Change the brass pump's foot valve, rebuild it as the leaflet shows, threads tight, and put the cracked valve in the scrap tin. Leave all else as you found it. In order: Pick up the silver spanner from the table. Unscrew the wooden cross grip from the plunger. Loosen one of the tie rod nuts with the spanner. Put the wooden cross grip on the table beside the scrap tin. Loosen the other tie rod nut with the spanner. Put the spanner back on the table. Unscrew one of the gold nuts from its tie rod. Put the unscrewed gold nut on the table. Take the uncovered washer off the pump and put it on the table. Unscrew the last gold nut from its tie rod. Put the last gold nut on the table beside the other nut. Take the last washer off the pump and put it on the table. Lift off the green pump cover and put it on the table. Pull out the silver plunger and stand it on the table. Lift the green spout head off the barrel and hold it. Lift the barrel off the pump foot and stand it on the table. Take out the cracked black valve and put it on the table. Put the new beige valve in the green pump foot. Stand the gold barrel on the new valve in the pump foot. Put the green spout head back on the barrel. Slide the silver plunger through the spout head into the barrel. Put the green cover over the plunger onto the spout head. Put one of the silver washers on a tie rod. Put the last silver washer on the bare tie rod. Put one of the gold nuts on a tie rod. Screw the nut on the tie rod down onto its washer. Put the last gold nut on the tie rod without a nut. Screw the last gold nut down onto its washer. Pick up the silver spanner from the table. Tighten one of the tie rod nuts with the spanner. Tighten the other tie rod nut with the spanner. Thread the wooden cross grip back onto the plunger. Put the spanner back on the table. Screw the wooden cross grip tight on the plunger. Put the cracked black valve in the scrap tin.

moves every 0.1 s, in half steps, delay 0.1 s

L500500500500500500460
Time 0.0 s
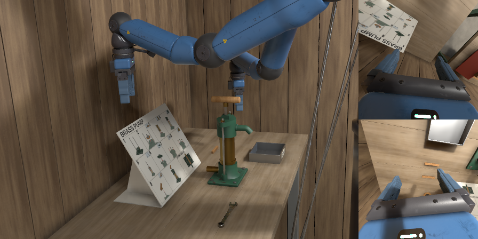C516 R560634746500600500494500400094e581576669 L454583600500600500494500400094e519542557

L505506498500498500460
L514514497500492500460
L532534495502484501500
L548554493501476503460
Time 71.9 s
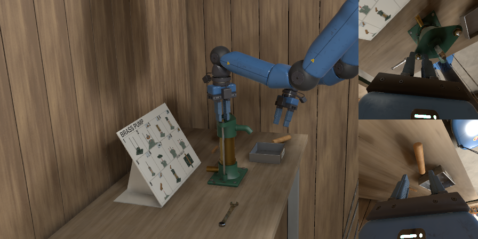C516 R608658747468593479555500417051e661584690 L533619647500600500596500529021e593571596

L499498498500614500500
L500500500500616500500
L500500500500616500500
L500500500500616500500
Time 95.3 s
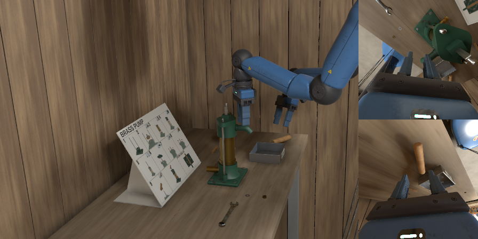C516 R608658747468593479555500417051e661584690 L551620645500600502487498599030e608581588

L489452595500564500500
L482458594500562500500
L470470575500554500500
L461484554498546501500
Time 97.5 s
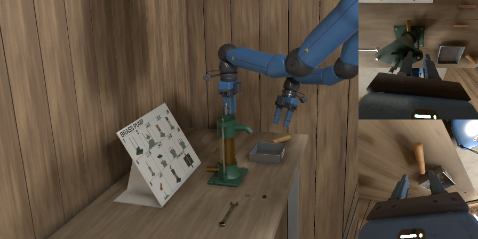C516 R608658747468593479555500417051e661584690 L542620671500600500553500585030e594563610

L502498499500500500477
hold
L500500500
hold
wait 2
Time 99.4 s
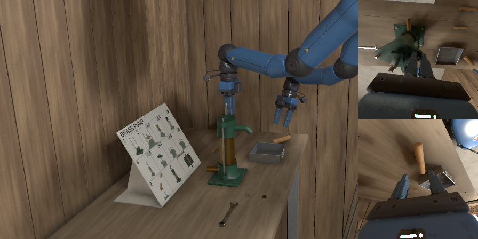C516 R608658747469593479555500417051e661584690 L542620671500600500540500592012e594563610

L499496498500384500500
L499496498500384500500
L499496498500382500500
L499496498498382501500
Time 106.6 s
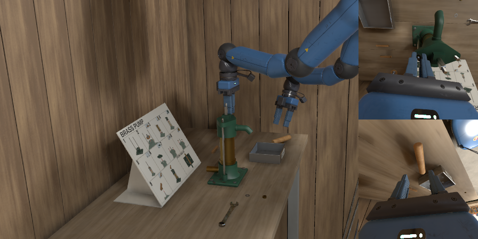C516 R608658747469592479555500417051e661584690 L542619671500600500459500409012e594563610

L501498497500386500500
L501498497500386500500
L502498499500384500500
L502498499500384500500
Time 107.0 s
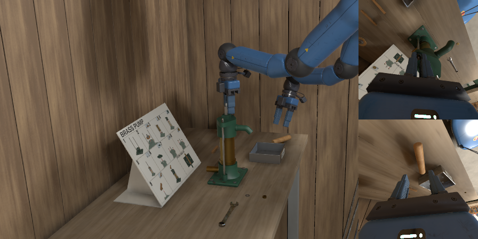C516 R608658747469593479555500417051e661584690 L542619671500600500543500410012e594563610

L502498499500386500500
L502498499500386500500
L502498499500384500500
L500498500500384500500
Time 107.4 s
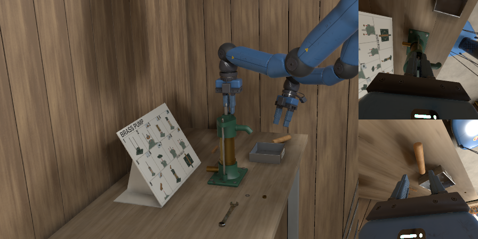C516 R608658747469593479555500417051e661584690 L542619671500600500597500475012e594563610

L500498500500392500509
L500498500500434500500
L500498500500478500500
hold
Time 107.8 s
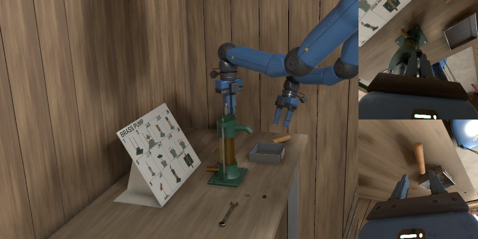C516 R608658747468593479555500417051e661584690 L542619671500600500589500545012e594563610

hold
hold
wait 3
L501500497
hold
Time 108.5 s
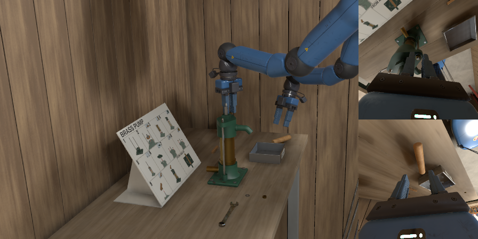C516 R608658747468593479555500417051e661584690 L542619671500600500589500546021e594563610

hold
L500500500
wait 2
L502500499500548500500
L502500499500596500500
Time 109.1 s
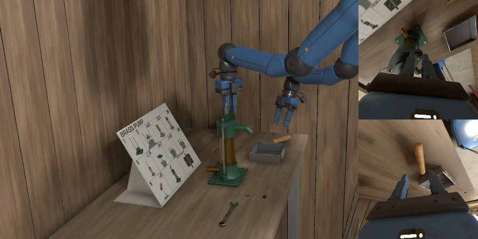C516 R608658747468593479555500417051e661584690 L542619671500600500589500546021e594563610

L500500500500612500500
L500500500502614499500
L500498500502616499500
L499500498500616500500
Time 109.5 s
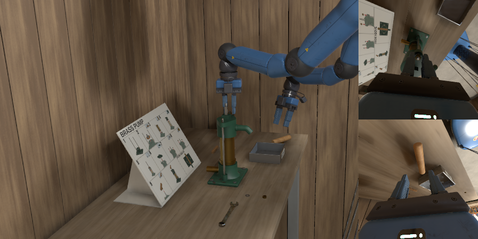C516 R608658747468593479555500417051e661584690 L542619671500600500595500470021e594563610

L499500498500614500500
L502498499500614500500
L502498499500616500500
L500500500500616500500
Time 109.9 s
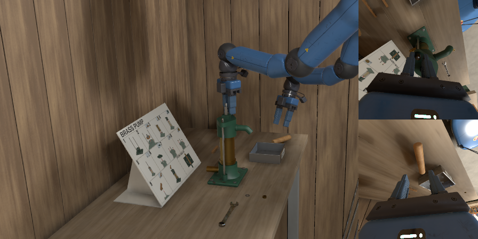C516 R608658747468593479555500417051e661584690 L542619670500600500539500408021e594563610

L500500500500616500500
L500498500500614500500
L500500500500614500500
L500500500500616500500
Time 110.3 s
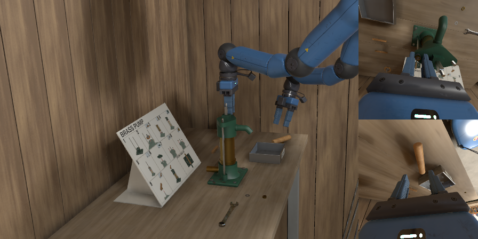C516 R608658747468593479555500417051e661584690 L542619670500600500454500411021e594563610

L502500499500616500500
L502498499500614500500
L500500500500614500500
L500500500500616500500
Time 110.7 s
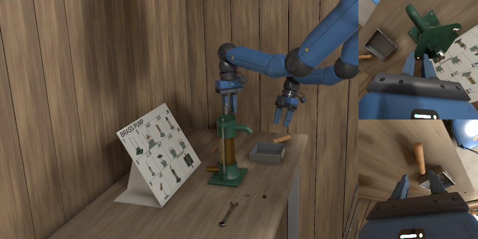C516 R608658747468593479555500417051e661584690 L542619670500600500402500478021e594563610

L499498498500616500500
L499498498500614500500
L500500500500614500500
L500500500501616502500
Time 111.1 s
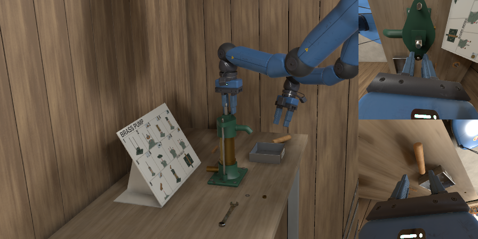C516 R608658747468593479555500417051e661584690 L542619670500600500421501561021e594563610

L500500500501616502500
L502500499500606500488
L502498499500566500500
L500498500500524500500
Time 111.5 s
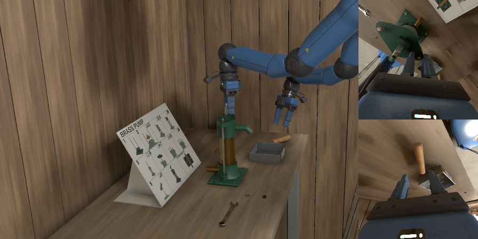C516 R608658747468593479555500417051e661584690 L542619670500600500493500600021e594563610

hold
hold
hold
L501500497500492500500
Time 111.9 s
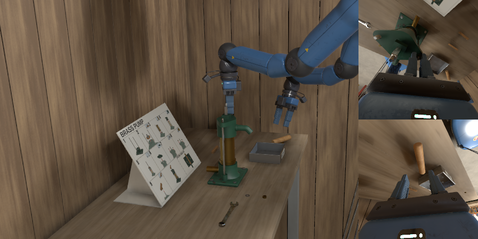C516 R608658747468592479555500417051e661584690 L542619671500600500504500600012e594563610

L501500497500450500500
L501500497500408500500
L501500497500388500500
L501500497500384500500
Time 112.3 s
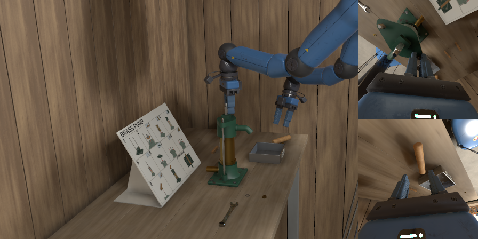C516 R608658747468592479555500417051e661584690 L542619671500600500469500595012e594563610

L501500497499384498500
L501500497499384498500
L501500497500384500500
L501500497500384500500
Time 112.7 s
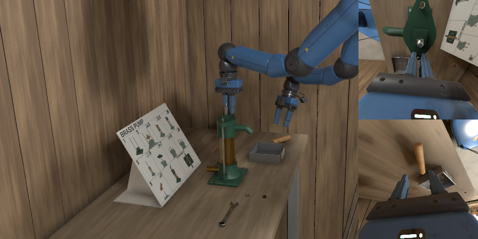C516 R608658747468592479555500417051e661584690 L542619671500600500407500538012e594563610

L501500497499384498500
L501500497499384498500
L501500497500384500500
L501500497500384500500
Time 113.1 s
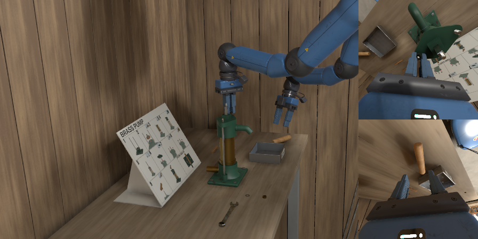C516 R608658747468592479555500417051e661584690 L542619671500600500412500453012e594563610

L501500497499386498500
L501500497499386498500
L501500497500384500500
L501500497500384500500
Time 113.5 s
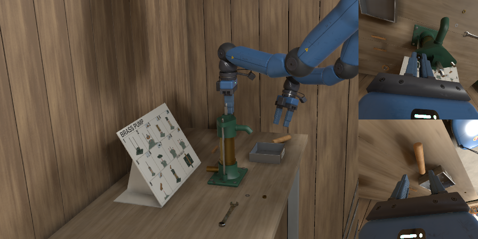C516 R608658747468592479555500417051e661584690 L542619671500600500479500402012e594563610

L501500497500384500500
L501500497500386500500
L501500497500386500500
L501500497500384500500
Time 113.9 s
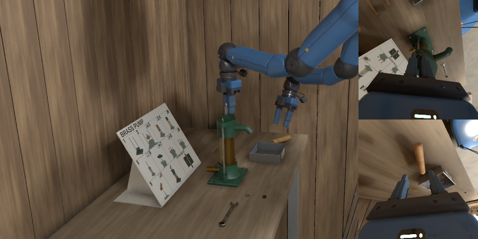C516 R608658747468592479555500417051e661584690 L542619671500600500562500421012e594563610

L501500497500384500500
L502500499500386500500
L502500499500386500500
L501500497500392500509
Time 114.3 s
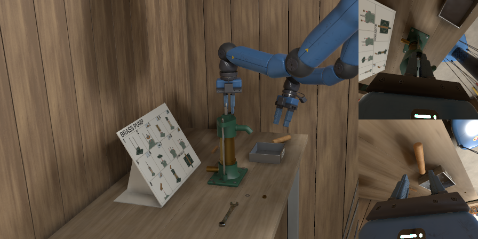C516 R608658747468592479555500417051e661584690 L542619671500600500600500497012e594563610

L501500497500432500500
hold
L500498500
L500498500500508500500
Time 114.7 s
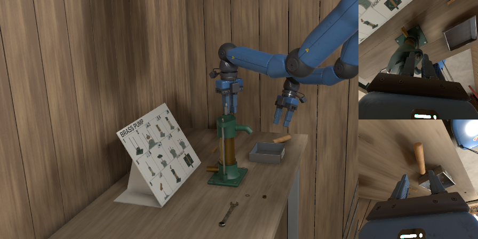C516 R608658747468592479555500417051e661584690 L542619670500600500588500547021e594563610

L500498500500548500500
L500500500500592500500
L500500500500612500500
L500498500500616500500
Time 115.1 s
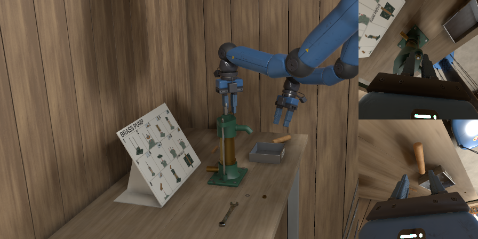C516 R608658747468593479555500417051e661584690 L542619670500600500599500513021e594563610

L500498500500616500500
L500498500500614500500
L500500500500614500500
L500500500500616500500
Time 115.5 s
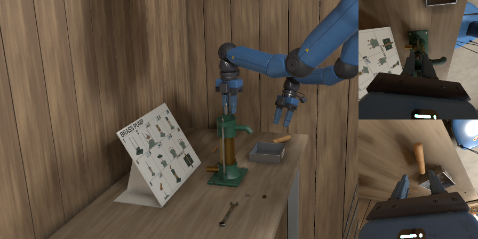C516 R608658747468593479555500417051e661584690 L542619670500600500574500432021e594563610

L500500500499616498500
L500498500499616498500
L502498499500614500500
L502500499500614500500
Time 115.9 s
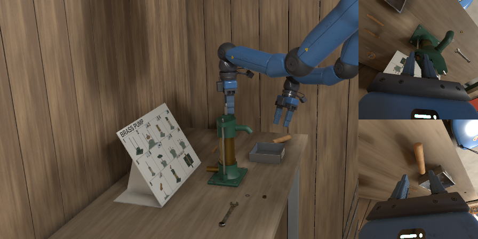C516 R608658747468593479555500417051e661584690 L542619671501600500495500400021e594563610

L502500499500614500500
L500500500500616500500
L499500498500616500500
L500500500500614500500
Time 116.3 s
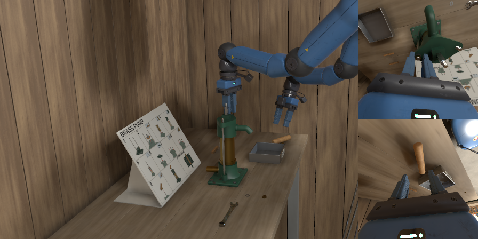C516 R608658747468593479555500417051e661584690 L542619671500600500421500439021e594563610

L500500500500614500500
L500500500500616500500
L499498498500616500500
L502498499500616500500
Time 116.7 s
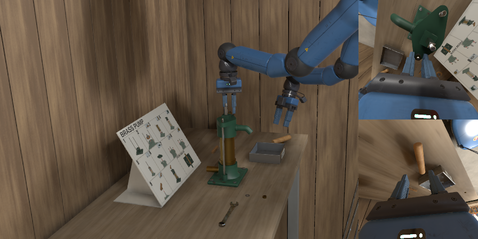C516 R608658747468593479555500417051e661584690 L542619671500600500402500522021e594563610

L502500499500614500500
L500500500500614500500
L500500500500616500500
L500498500500608500488
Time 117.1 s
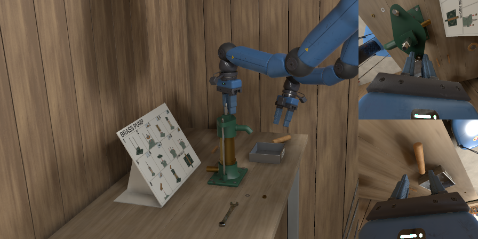C516 R608658747468593479555500417051e661584690 L542619670500600499454501589021e594563610

L500500500500566500500
L500500500500522500500
hold
hold
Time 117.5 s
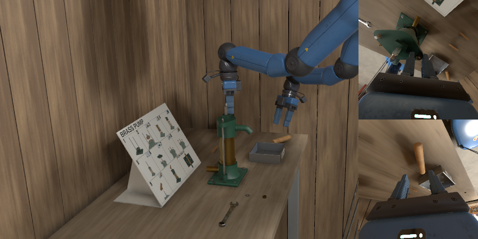C516 R608658747468593479555500417051e661584690 L542619671500600499504501600017e594563610

hold
hold
hold
L501498497500452500500
L501498497500404500500
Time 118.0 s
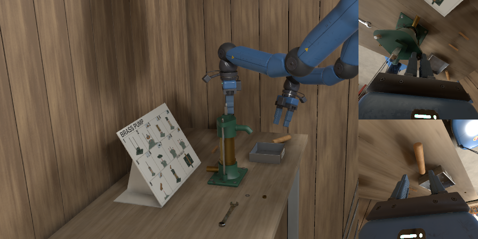C516 R608658747468592479555500417051e661584690 L542619671500600499504501600012e594563610

L501498497500386500500
L501498497500384500500
L501498497500384500500
L501498497500386500500
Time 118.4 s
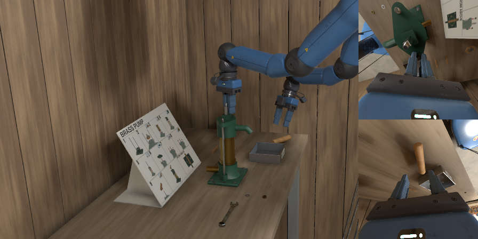C516 R608658747469592479555500417051e661584690 L542619671500600500431500573012e594563610

L501498497500386500500
L501498497500384500500
L501498497500384500500
L501498497500386500500
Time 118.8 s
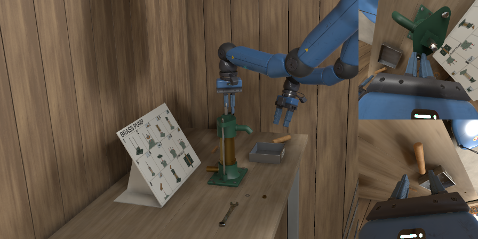C516 R608658747469592479555500417051e661584690 L542619671500600500400500494012e594563610

L501498497499386498500
L501498497499386498500
L501498497500384500500
L501498497500384500500
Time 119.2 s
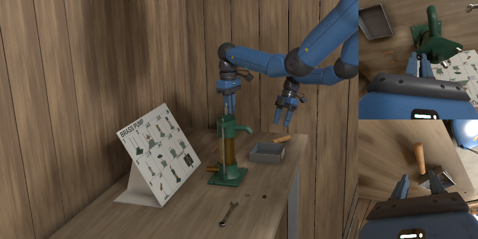C516 R608658747469593479555500417051e661584690 L542619671500600500440500420012e594563610

L501498497500384500500
L501498497499384498500
L501498497499386498500
L501498497500386500500
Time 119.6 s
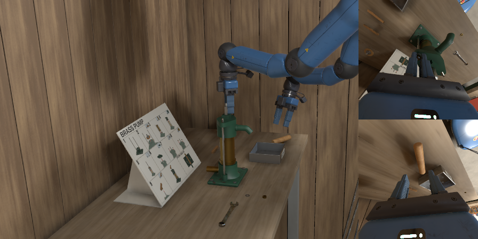C516 R608658747468592479555500417051e661584690 L542619671500600500523500403012e594563610

L501498497500384500500
L501498497500384500500
L501498497500386500500
L501498497500386500500
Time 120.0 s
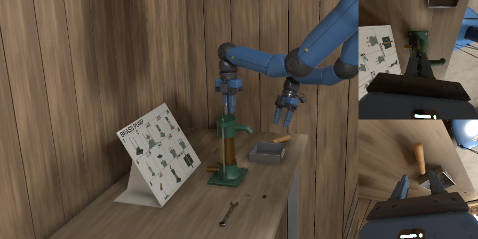C516 R608658747468592479555500417051e661584690 L542619671500600500589500455012e594563610

L501498497500384500500
L501498497500392500509
L501498497500434500500
L501498497500476500500
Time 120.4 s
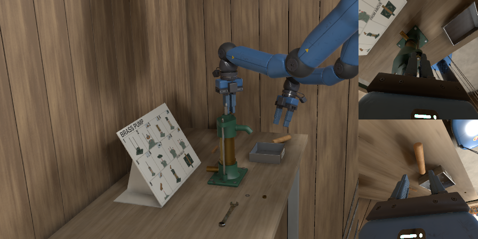C516 R608658747468592479555500417051e661584690 L542619671500600501593500537012e594563609

hold
L500498500500508500500
L501500502498548501500
L501500502498590501500
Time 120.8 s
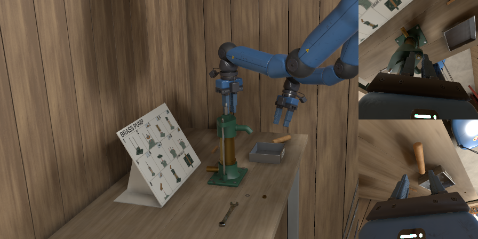C516 R608658747468593479555500417051e661584690 L542618670500600501589500545021e594564609

L500498500500608500500
L500498500500610500500
L500500500500610500500
L500500500500610500500
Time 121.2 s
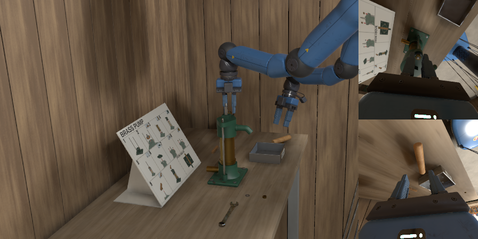C516 R608658747468592479555500417051e661584690 L542618671500600500596500473021e594563610

L499498498500610500500
L502498499500610500500
L502500499499610498500
L500500500499610498500
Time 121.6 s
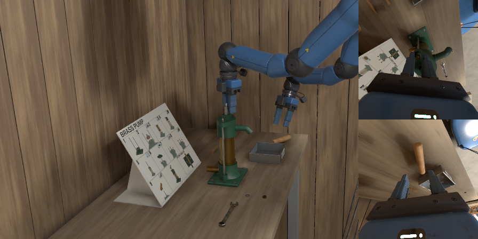C516 R608658747468593479555500417051e661584690 L542618670500600500544500410021e594563610

L500500500500610500500
L500500500500610500500
L502500499500610500500
L499498498500610500500
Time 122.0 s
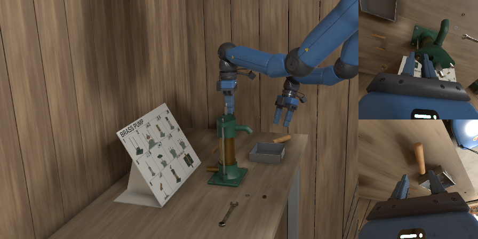C516 R608658747468593479555500417051e661584690 L542619671500600500463500407021e594563610

L499500498500612500500
L500500500500610500500
L502500499500610500500
L500498500500610500500
